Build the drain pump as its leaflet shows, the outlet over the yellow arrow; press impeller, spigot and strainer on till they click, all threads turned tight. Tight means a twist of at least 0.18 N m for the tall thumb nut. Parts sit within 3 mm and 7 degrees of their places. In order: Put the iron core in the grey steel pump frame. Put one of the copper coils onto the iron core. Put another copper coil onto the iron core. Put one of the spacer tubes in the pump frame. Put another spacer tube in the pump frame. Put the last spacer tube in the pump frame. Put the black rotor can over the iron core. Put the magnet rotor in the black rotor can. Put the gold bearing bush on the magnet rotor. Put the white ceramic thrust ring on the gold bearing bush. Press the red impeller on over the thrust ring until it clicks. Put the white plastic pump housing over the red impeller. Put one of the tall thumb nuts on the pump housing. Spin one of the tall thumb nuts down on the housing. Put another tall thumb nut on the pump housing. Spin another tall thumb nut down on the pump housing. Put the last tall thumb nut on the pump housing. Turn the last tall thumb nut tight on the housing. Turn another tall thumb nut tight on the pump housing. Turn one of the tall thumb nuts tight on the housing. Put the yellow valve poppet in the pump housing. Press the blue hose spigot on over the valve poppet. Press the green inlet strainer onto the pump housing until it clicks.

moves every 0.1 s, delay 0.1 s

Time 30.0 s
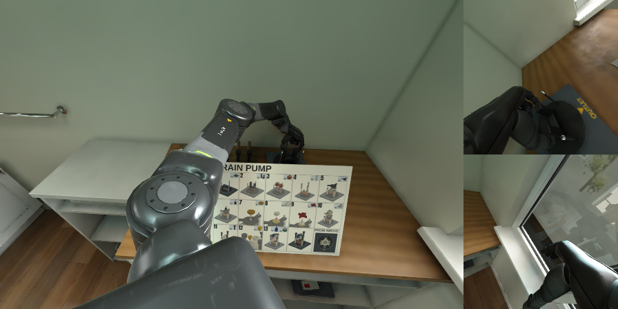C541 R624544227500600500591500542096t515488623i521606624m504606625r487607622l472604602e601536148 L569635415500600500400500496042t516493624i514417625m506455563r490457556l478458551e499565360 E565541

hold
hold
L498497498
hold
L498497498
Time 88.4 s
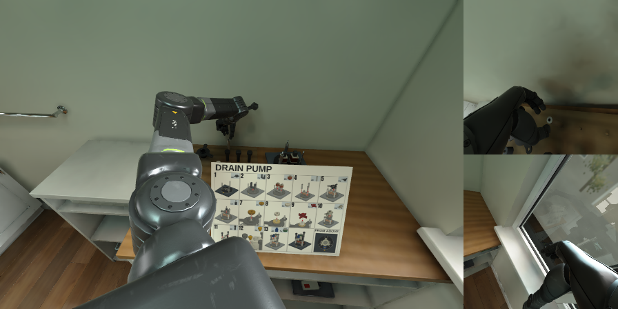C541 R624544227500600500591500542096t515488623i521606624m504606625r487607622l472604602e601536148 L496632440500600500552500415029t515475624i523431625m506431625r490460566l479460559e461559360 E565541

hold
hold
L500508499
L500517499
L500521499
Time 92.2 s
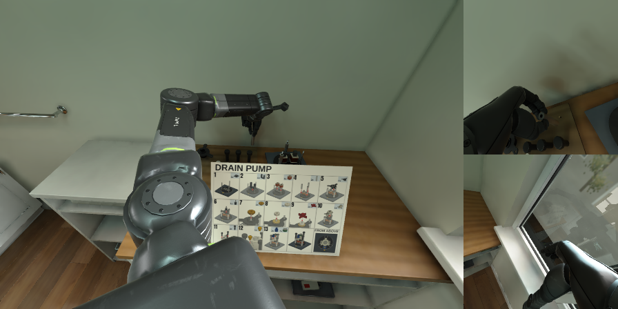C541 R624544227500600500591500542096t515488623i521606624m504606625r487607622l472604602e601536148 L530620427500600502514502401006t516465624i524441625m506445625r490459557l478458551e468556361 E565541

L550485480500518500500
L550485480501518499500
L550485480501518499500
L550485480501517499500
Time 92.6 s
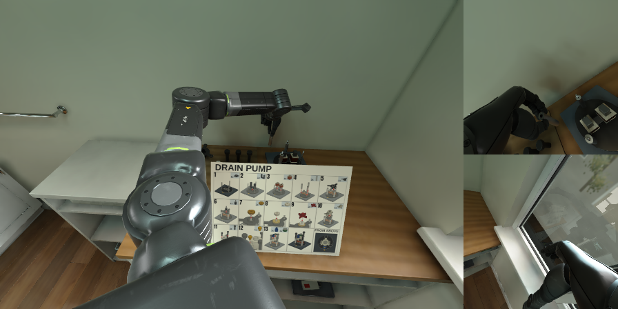C541 R624544227500600500591500542096t515488623i521606624m504606625r487607622l472604602e601536148 L550614420500600503489503401006t516465624i524441625m506445625r490457556l478458551e476556362 E565541

L550485480501517500500
L549486480501517500500
L547486481501517499500
L543487482501516499500e525496498
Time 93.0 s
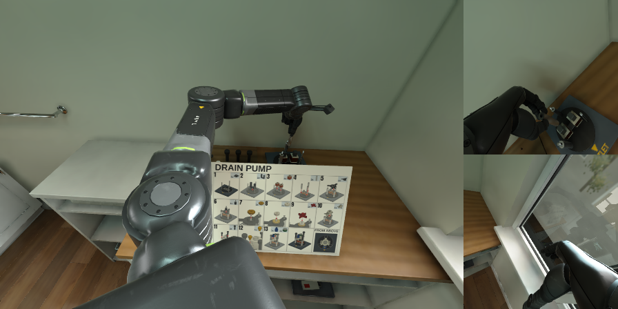C541 R624544227500600500591500542096t515488623i521606624m504606625r487607622l472604602e601536148 L570609412501600504466504406006t516464624i524441625m506445625r490457556l478458551e487556362 E565541

L533495486500513499500e521496498
L518507491
L506513496501502499500t499487495i498507497
Lt499488496
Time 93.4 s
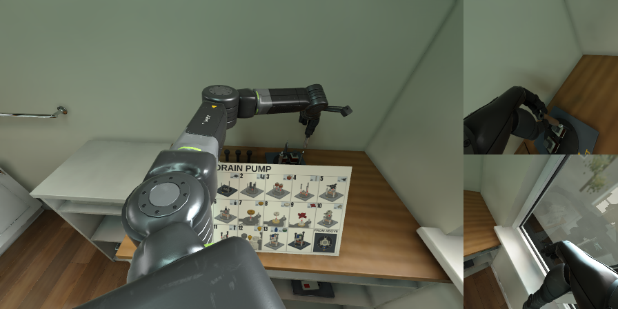C541 R624544227500600500591500542096t515488623i521606624m504606625r487607622l472604602e601536148 L581609408502600504453504412006t516464624i524441625m506445625r490457556l478458551e492555362 E565541

L499502499
L499498499500500500500i499506498
hold
hold
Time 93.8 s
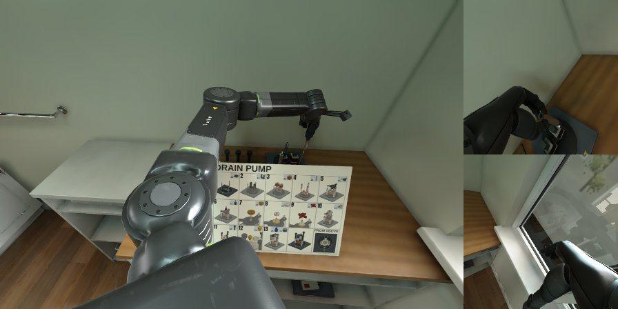C541 R624544227500600500591500542096t515488623i521606624m504606625r487607622l472604602e601536148 L582611408503600505453505412006t516465624i523441625m506445625r490457556l478458551e493556361 E565541

L499501499500500502500
L498503499499500503500
hold
hold
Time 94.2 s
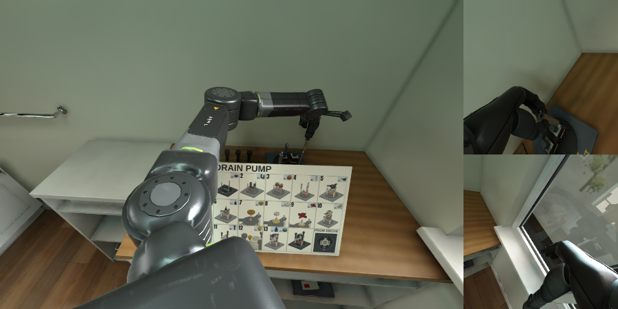C541 R624544227500600500591500542096t515488623i521606624m504606625r487607622l472604602e601536148 L581612408501600504453504412006t516465624i524441625m506445625r490457556l478458551e494556361 E565541

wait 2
L499499498
L499501498
L498503499
L499504499
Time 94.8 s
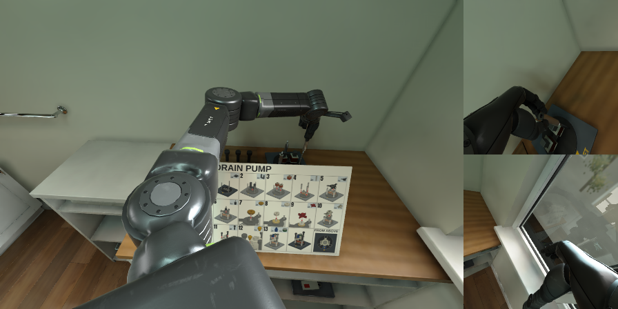C541 R624544227500600500591500542096t515488623i521606624m504606625r487607622l472604602e601536148 L581613408500600504453503412006t516465624i524441625m506445625r490457556l478458551e494557361 E565541

L499504499
L500504498
hold
hold
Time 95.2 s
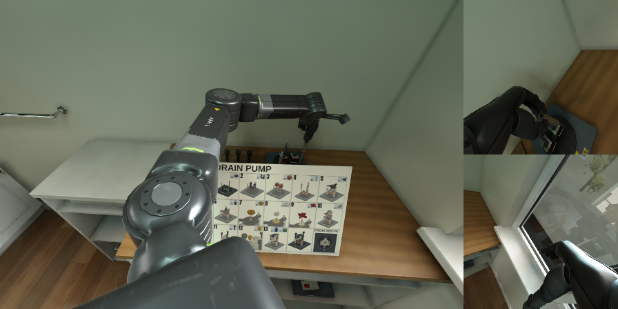C541 R624544227500600500591500542096t515488623i521606624m504606625r487607622l472604602e601536148 L581615408500600504453503412006t516465624i524441625m506445625r490457556l478458551e494557361 E565541

L499498499
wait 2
L500519499500500499500t499488496m500505498
L500539499
L499548499t499487496i499507498
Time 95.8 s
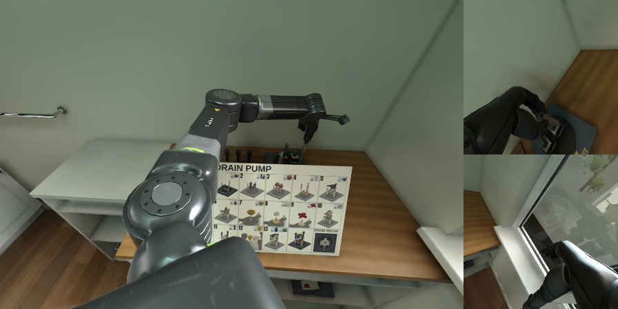C541 R624544227500600500591500542096t515488623i521606624m504606625r487607622l472604602e601536148 L581620408500600503453503412006t515465624i524441625m506445625r490457556l478458551e495560361 E565541

L499540499m500506497
L499529499t499486495i498508497m500507496
L499520498t499489496i498506497m500506497
L499512498e504503499
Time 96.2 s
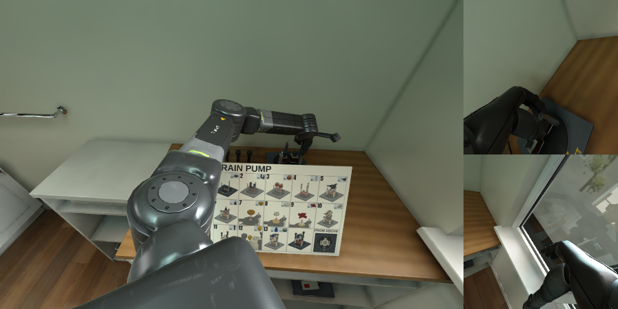C541 R624544227500600500591500542096t515488623i521606624m504606625r487607622l472604602e601536148 L581634408500600503453503412006t515464624i524442625m507445625r490457556l478458551e496565360 E565541

L499508498i499506498
L500503499
hold
Lt500486496i499507498m499507497
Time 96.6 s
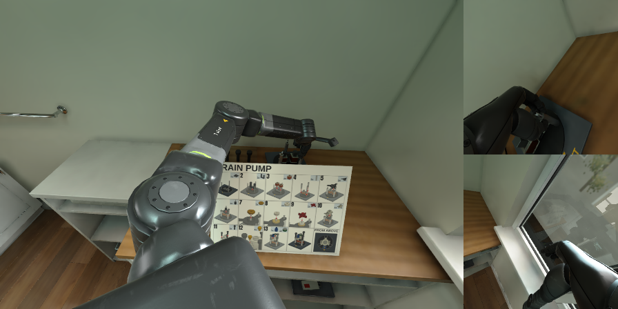C541 R624544227500600500591500542096t515488623i521606624m504606625r487607622l472604602e601536148 L581638408501600504453504412007t515465624i524441625m507445625r490457556l478458551e497566360 E565541

Lt500484494i498508497
Lt500482494i498509497m499509496
Lt500491497i499504498m500504498
Lt500501500i501500500m501500500
